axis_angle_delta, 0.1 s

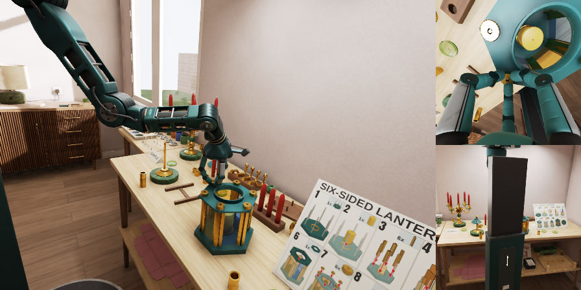R 438 -341 171, -1 0 -100, -100 -9 1, 13, tips 0 -16 150, 11 6 150, -14 8 150. Base. Camera -92 -797 544, 72 62 -33, 67 -73 9

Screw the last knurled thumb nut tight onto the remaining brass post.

position: 0.1 0.1 0.1; rotation: 0.00 -0.03 -1.00 15.0; gripper: 0.0; thumb: 0.0 2.1 -1.2; index: -2.5 -1.5 -1.9; middle: 2.7 -1.6 -1.9
base: 0.0 0.0 0.0
